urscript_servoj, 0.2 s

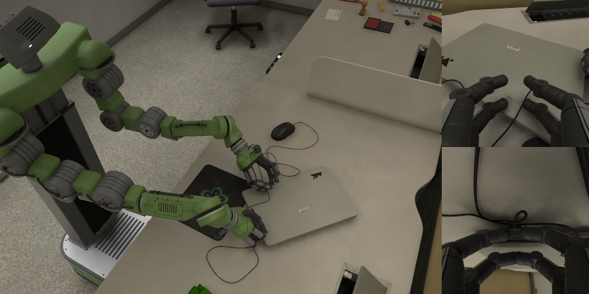R joints -10 59 24 20 48 -86 -104, 791 28 21, 41 46 -79, -75 67 0, 10, tips 17 -13 131, 18 13 131, -18 4 132, -18 -5 131. L joints 6 2 81 29 39 -68 86, 754 190 50, 81 -21 -54, -25 -97 0, 20, tips 18 18 146, 18 -18 147, -18 -18 146, -18 18 146. Torso joints 523. Camera 1016 -528 1075, -36 57 -74, 87 48 -5
servoj([-0.1797, 1.0313, 0.4137, 0.3409, 0.8460, -1.5026, -1.8140]) # right
rq_move(234) # right
set_thumb([0.017, -0.013, 0.131]) # right
set_index([0.018, 0.013, 0.131]) # right
set_middle([-0.018, 0.004, 0.132]) # right
set_ring([-0.018, -0.005, 0.131]) # right
servoj([0.0989, 0.0382, 1.4085, 0.4979, 0.6773, -1.1816, 1.5051]) # left
rq_move(214) # left
set_thumb([0.018, 0.018, 0.146]) # left
set_index([0.018, -0.018, 0.147]) # left
set_middle([-0.018, -0.018, 0.146]) # left
set_ring([-0.018, 0.018, 0.146]) # left
set_torso([0.523])

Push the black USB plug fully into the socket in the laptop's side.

servoj([-0.1831, 1.0804, 0.3591, 0.3220, 0.8373, -1.4751, -1.8312]) # right
rq_move(255) # right
set_thumb([0.018, 0.005, 0.118]) # right
set_index([0.021, -0.015, 0.110]) # right
set_middle([-0.018, -0.024, 0.107]) # right
set_ring([-0.018, 0.023, 0.107]) # right
servoj([0.0944, 0.0481, 1.3660, 0.4780, 0.6593, -1.1662, 1.4885]) # left
rq_move(213) # left
set_index([0.018, -0.019, 0.146]) # left
set_middle([-0.018, -0.020, 0.148]) # left
set_ring([-0.018, 0.031, 0.151]) # left
set_torso([0.522])
